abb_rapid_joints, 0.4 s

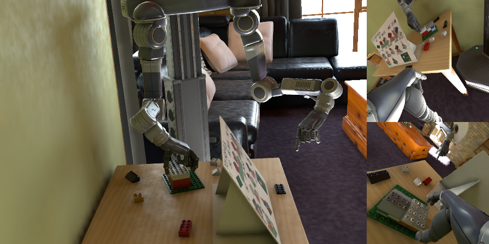R joints 72 4 -45 94 40 -104 -97, 345 -238 78, 0 0 -100, 21 98 0, 77, tips 15 0 124, 24 93 125, 7 93 125, -10 42 60, -22 40 55. L joints 55 16 -27 79 43 -104 -104, 379 292 65, 0 0 -100, -15 99 0, 71, tips 15 12 123, 15 -104 124, 6 -43 74, -10 -40 66, -21 -39 60. Torso joints 649. Base. Camera 1771 -788 777, -88 36 -32, 40 91 -8
T_ROB_R: MoveAbsJ [71.9,4.3,-45.3,93.9,40.2,-104.1,-97.0], vmax, fine, tool0;
T_ROB_R: g_MoveTo 77.3;
T_ROB_R: Set_thumb [15.1,0.3,124.2];
T_ROB_R: Set_index [23.7,92.6,125.1];
T_ROB_R: Set_middle [6.6,92.6,124.8];
T_ROB_R: Set_ring [-9.8,41.8,60.5];
T_ROB_R: Set_little [-22.0,39.8,55.0];
T_ROB_L: MoveAbsJ [54.6,16.2,-27.3,78.7,43.2,-104.1,-103.8], vmax, fine, tool0;
T_ROB_L: g_MoveTo 70.7;
T_ROB_L: Set_thumb [14.7,12.1,122.7];
T_ROB_L: Set_index [14.9,-104.1,124.2];
T_ROB_L: Set_middle [6.0,-43.1,73.7];
T_ROB_L: Set_ring [-10.0,-40.0,65.6];
T_ROB_L: Set_little [-21.5,-39.3,59.7];
Set_torso [649.3];
Set_base [0.0,0.0,0.0];

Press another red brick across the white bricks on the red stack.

T_ROB_R: MoveAbsJ [68.9,7.4,-42.6,91.4,42.8,-89.4,-78.5], vmax, fine, tool0;
T_ROB_R: g_MoveTo 76.7;
T_ROB_R: Set_thumb [15.2,0.4,124.3];
T_ROB_R: Set_index [23.6,92.4,124.9];
T_ROB_R: Set_middle [6.6,93.0,124.7];
T_ROB_R: Set_ring [-9.7,39.9,65.5];
T_ROB_R: Set_little [-21.0,39.0,59.1];
T_ROB_L: MoveAbsJ [54.6,16.2,-27.3,78.6,43.1,-104.1,-103.9], vmax, fine, tool0;
T_ROB_L: g_MoveTo 70.5;
T_ROB_L: Set_thumb [14.7,11.7,123.0];
T_ROB_L: Set_index [15.0,-105.0,123.9];
T_ROB_L: Set_middle [6.0,-43.2,73.8];
T_ROB_L: Set_ring [-10.0,-40.1,65.7];
T_ROB_L: Set_little [-21.2,-39.2,59.7];
Set_base [0.0,0.1,0.0];
